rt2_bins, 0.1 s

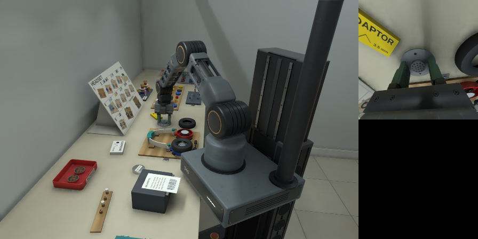R 74 -528 13, 0 1 -100, -85 52 0, 43. Base. Camera 531 601 621, -39 -81 -44, -91 42 3

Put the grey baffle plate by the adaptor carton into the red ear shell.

0 128 128 128 128 128 128 184 128 128 128
